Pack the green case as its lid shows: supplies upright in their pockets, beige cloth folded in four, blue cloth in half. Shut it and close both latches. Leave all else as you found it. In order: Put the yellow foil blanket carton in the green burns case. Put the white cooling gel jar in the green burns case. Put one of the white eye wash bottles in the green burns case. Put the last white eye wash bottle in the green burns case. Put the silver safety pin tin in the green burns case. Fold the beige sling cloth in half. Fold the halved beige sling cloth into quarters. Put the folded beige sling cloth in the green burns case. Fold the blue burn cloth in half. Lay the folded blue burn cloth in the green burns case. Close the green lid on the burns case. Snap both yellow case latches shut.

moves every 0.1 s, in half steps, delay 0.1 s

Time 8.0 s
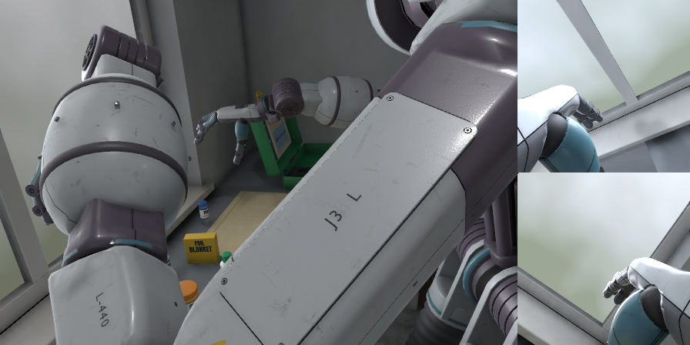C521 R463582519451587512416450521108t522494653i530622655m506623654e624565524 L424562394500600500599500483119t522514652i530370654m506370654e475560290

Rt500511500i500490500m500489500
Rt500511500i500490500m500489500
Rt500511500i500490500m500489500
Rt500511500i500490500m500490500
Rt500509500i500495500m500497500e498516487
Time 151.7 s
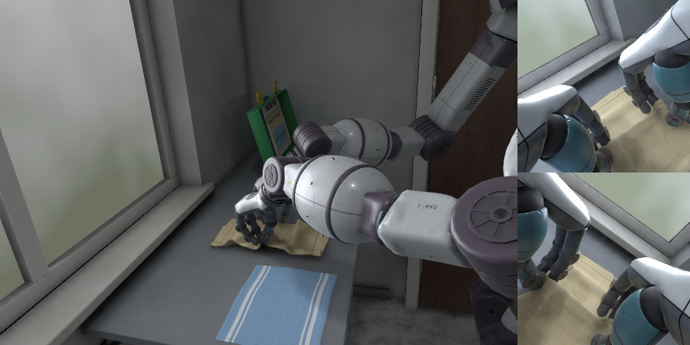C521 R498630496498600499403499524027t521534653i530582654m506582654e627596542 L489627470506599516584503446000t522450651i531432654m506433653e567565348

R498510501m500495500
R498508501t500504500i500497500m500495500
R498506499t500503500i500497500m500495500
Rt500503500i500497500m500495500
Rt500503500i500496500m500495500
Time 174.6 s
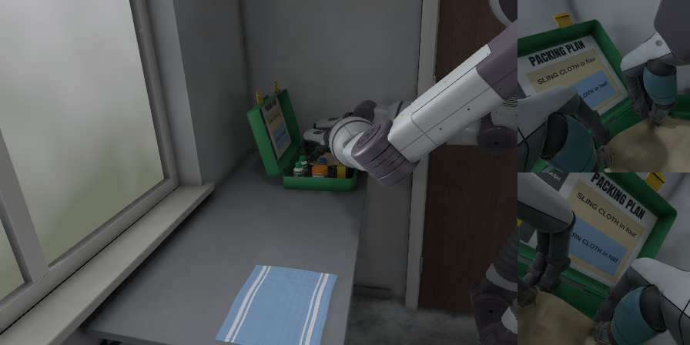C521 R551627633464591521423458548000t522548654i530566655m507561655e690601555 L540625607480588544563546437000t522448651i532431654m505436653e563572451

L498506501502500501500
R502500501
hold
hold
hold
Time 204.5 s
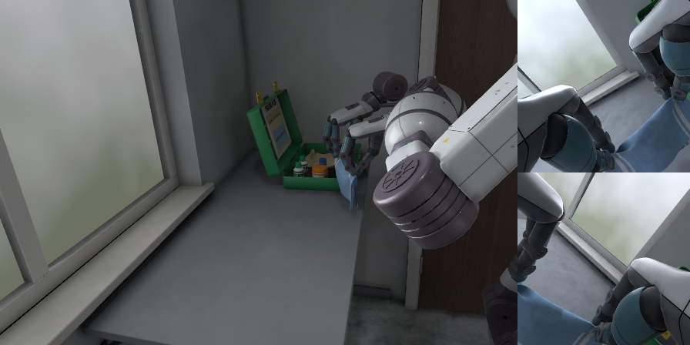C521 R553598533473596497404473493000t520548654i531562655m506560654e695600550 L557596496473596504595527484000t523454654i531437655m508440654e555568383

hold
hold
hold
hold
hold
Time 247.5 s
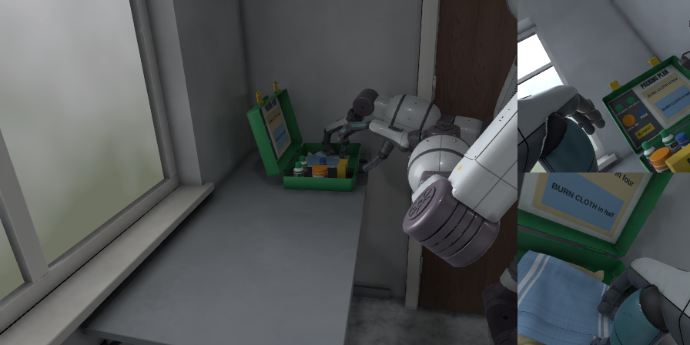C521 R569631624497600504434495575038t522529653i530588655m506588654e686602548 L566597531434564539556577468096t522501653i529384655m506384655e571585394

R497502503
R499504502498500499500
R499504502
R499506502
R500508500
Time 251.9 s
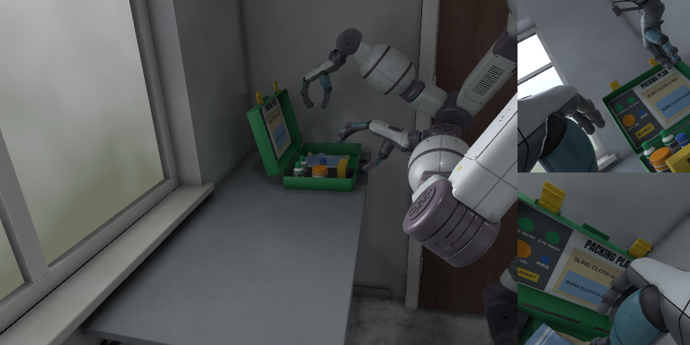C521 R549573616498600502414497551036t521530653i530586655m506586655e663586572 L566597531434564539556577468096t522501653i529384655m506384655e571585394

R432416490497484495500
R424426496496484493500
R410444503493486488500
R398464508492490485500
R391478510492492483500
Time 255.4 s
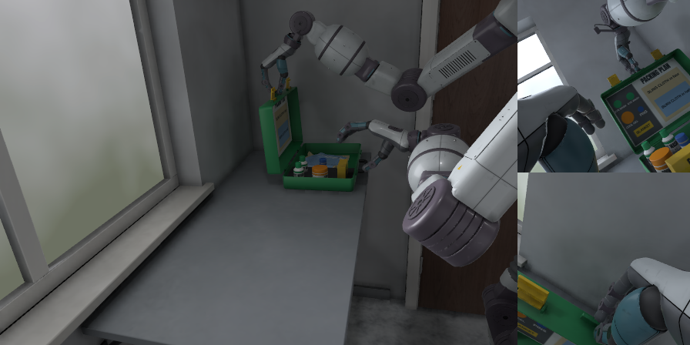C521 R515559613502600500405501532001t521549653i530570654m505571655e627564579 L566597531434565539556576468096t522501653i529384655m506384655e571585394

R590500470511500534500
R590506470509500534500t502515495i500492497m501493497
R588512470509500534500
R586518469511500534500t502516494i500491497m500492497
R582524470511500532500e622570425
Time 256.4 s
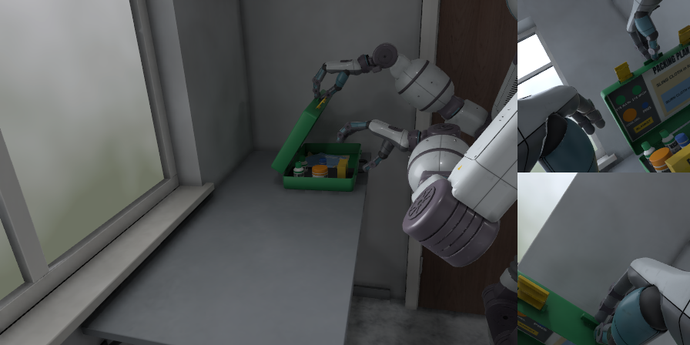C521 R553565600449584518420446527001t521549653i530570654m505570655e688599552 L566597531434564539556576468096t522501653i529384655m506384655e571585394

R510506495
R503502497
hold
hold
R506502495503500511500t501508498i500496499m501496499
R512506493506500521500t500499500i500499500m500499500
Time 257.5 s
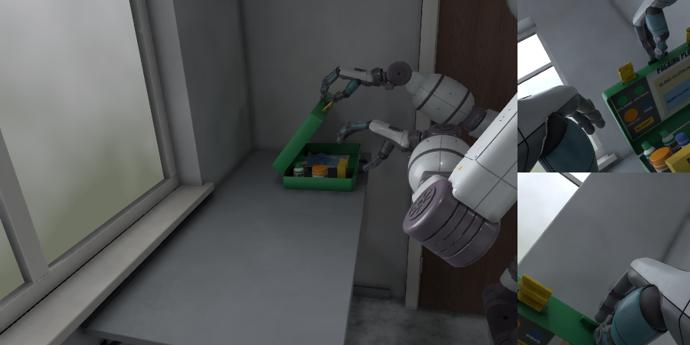C521 R558568598432569524434428522004t521547653i530571654m505571655e703603538 L566597531434564539556576468096t522501653i529384655m506384655e571585394

R518516495503500505500t500489499i500509500m500508499
R521520494501500504500t500484499i500512500m500510499
R525524493501500502500t501481500i500513501m500511500
R526530491t501480499i500512500m501511500
R528534491t501481499i500511500m501510500
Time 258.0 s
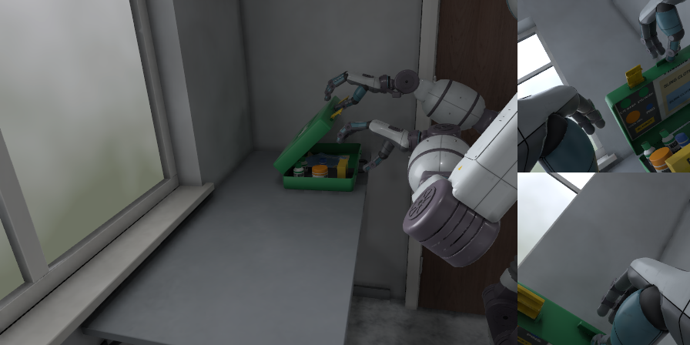C521 R564572596428565525439424521032t521531652i530584654m505583654e713602534 L566597531434564539556576468096t522501653i529384655m506384655e571585394

R529540492t501486499i500506500
R532542491i500502500
R530546490t500500501
R528546489t500504501i500499500
R526548491t500508501
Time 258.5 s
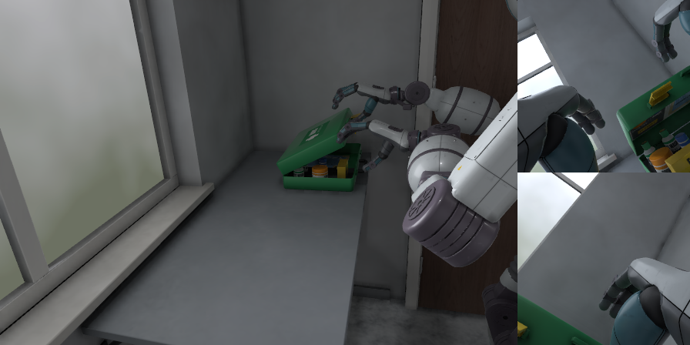C521 R571581594428565525439424521063t522510651i530594654m506593654e726598530 L566597531434564539556576468096t522501653i529384655m506384655e571585394

R523552492t500510501
R519550493t500510501
R516546494t499509501
R514546496t499508500
R511544497t499507500
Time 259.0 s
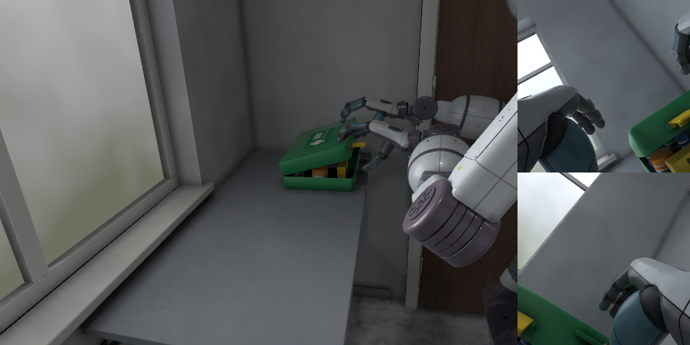C521 R578594591428565525439424521054t522518653i530593654m506593654e737593530 L566597531434564539556576468096t522501653i529384655m506384655e571585394

R509538498t500506500
R507532498
R505526497
R504524499
R502520501t500503499
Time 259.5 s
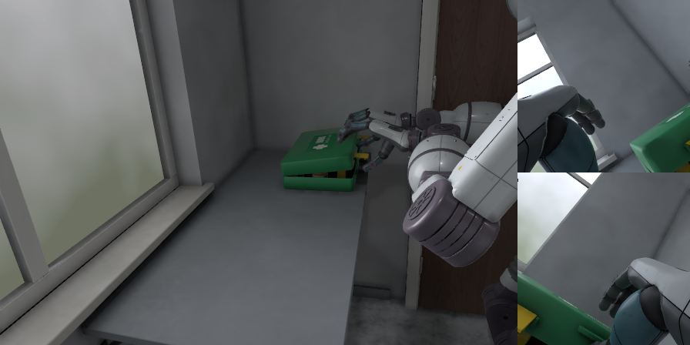C521 R581605590428565525439424521049t521524654i530593654m506593654e742590532 L566597531434564539556577468096t522501653i529384655m506384655e571585394

R500516500
R500512500t500502499
R500510500
R500510500
R500508500t500501500
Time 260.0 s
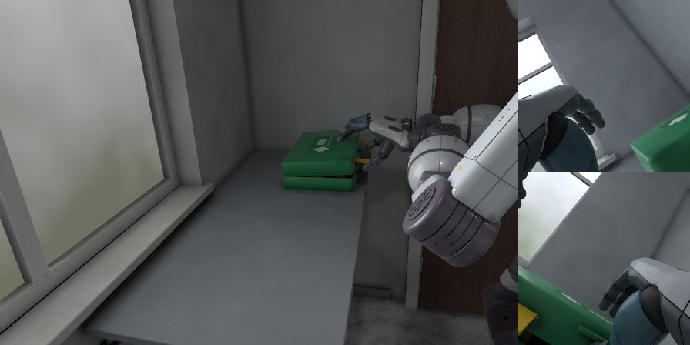C521 R581610590428565525439424521049t521524653i530593654m506593654e743589533 L566597531434564539556576468096t522501653i529384655m506384655e571585394

R500508500
R500506500
R500506500
R500506500
R500506500
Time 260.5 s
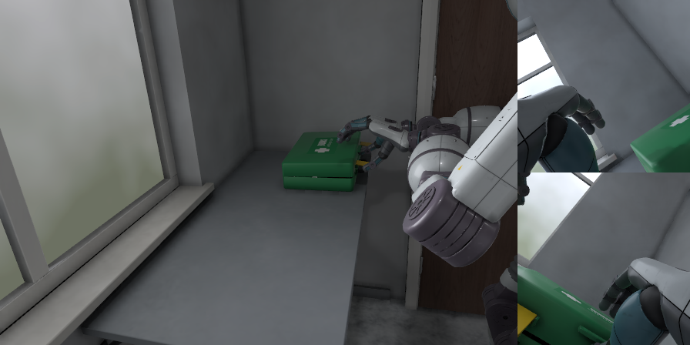C521 R582612590428565525439424521050t521523653i530593654m506593654e743589534 L566597531434564539556576468096t522501653i529384655m506384655e571585394

R500506500
R500506500
R500506500
R500506500
R500506500
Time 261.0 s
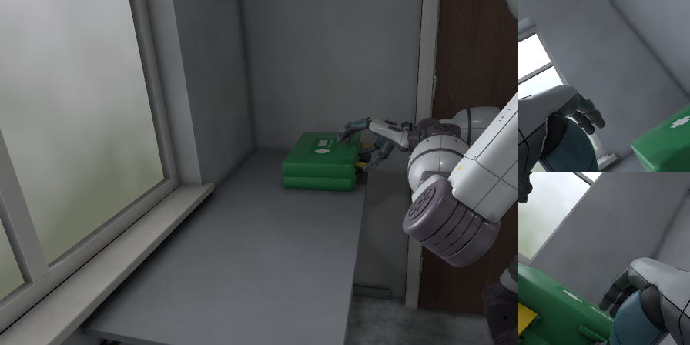C521 R582613590428565525439424521049t521523653i530593654m506593654e743588535 L566597531434564539556577468096t522501653i529384655m506384655e571585394

R500506500
R500506500
Rt500499500
hold
hold
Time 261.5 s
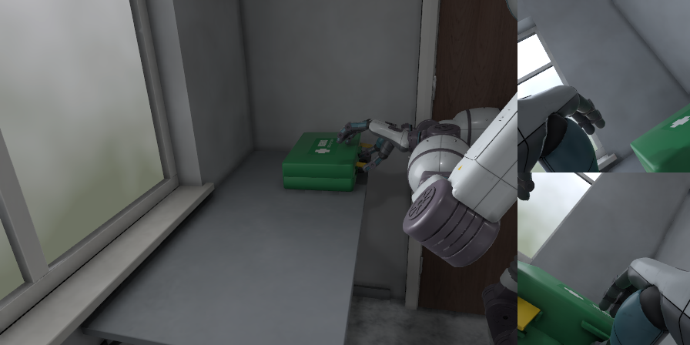C521 R582615590428565525439424521049t521524653i530593654m506593654e743588535 L566597531434564539556576468096t522501653i529384655m506384655e571585394

R516488496t500495500i500503500m500504500 L502500507
R530474496t500492500i500507500m500507500 L505502518
R536450511500502500500t500490500i500510500m500510500 L513504535
R532436532499504502500t500489500i500511500m500511500 L519506549e511510553
R527446558499510502500t500489500i500511500m500511500 L525506570e516510573
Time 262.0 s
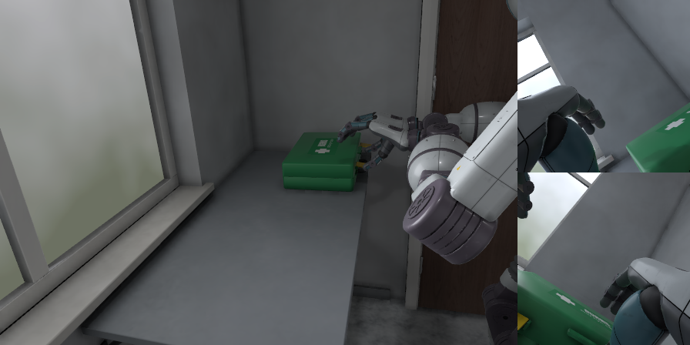C521 R587609590428565526439424521063t521517653i530600654m506600654e748585533 L567597535434564539556576468096t522501653i529384655m506384655e573586398

R524470574500516500500t500488500i500511500m500511500 L528510588e524512588
R523488580500520500500t500490500i500509500m500509500 L531512593e533514595
R519500578500522500500e456542452 L530514588e532510589
R513514562500516500500e463532470 L523522571500500500500e528506569
R508528544502510501500e480512496 L514532550e524506547
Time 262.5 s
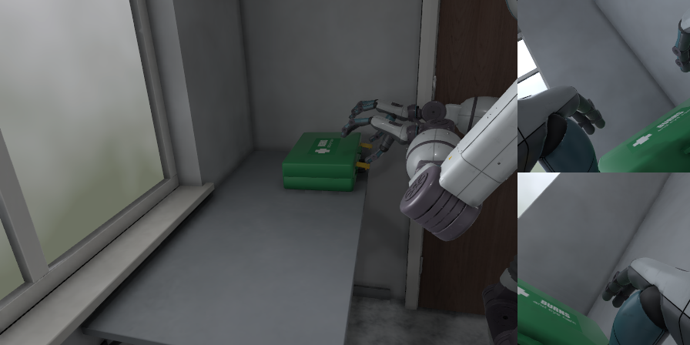C521 R594602611433565536443424531095t521501653i530616654m506615655e744590527 L576601559434564538556577468096t522501653i529384655m506384655e580590420

R507542527 L509544528e519508522
R503546511 L504546514e514508508
R497544503 L496544505e510506501
R491540504 L491540504e506502500
R484534506 L484534504
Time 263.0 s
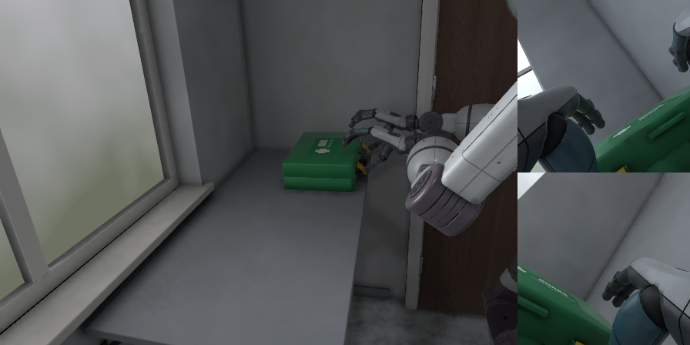C521 R595612616434564538444423532095t521500653i530616654m506616655e743590530 L577612564433564538556577468096t522500653i529384655m506384655e585591427

R482526505 L482526505
R488516505 L489514503
L496504501
hold
hold
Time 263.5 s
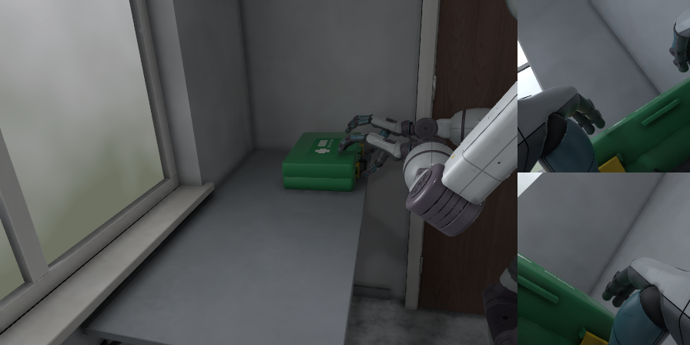C521 R592617617434564538444423532095t521500653i530616654m506616655e740591533 L574617565434564538556577468096t522500653i529384655m506384655e585591427

hold
hold
R516494494 L516494494
R535486487 L535486487
R549470477 L550470479e508508494
R552452472 L553454474e504504493
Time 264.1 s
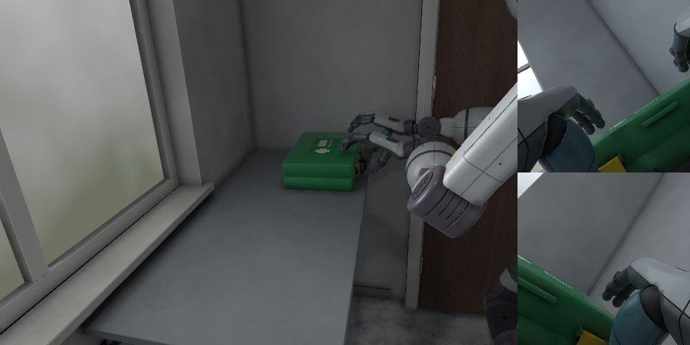C521 R594616617434565538444424532095t521500653i530616654m506616655e744589531 L576616565434565538556576468096t522500653i529384655m506384655e587592426

R546442472 L546442472e500502492
R535440473 L535440473e498502491
R523452478 L523450478e498500493
R515464486 L515464486e499500498
R506480493 L508482494
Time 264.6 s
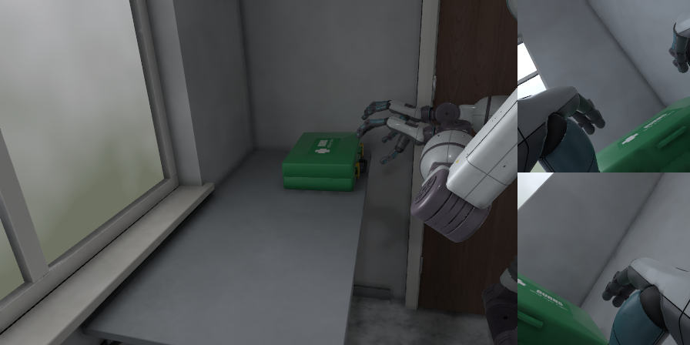C521 R606602609434565538444424532095t521500653i530616654m506616655e754585521 L588602557434565538556576468096t522500653i529384655m506384655e586593424

L504496499
hold
hold
hold
hold
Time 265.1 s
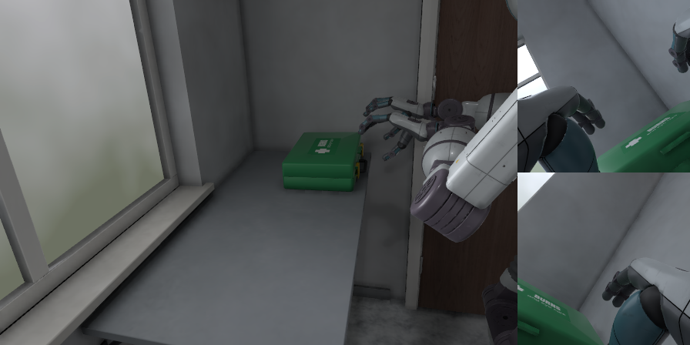C521 R607599608434564538444423532095t521500653i530616654m506616655e754585520 L589599556434565538556576468096t522500653i529384655m506384655e586593424

hold
hold
hold
hold
hold
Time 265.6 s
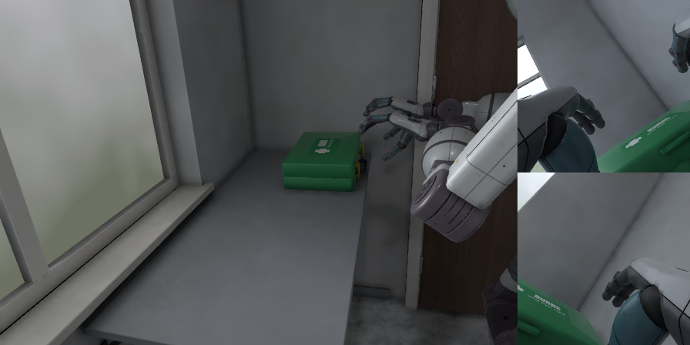C521 R607599608434564538444423532095t521500653i530616654m506616655e754585520 L589599556434564538556576468096t522500653i529384655m506384655e586593424

hold
hold
hold
hold
hold
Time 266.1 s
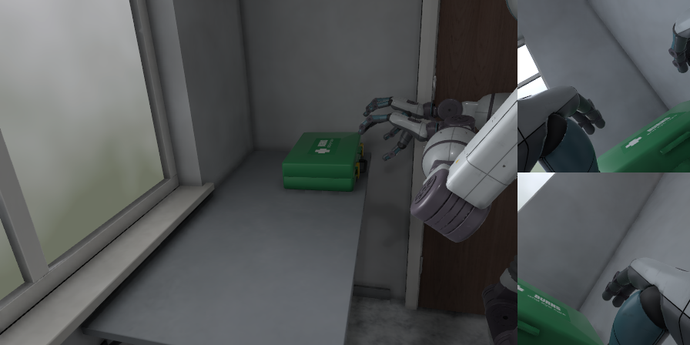C521 R607599608434564538444423532095t521500653i530616654m506616655e754585520 L589599556434564538556576468096t522500653i529384655m506384655e586593424

done
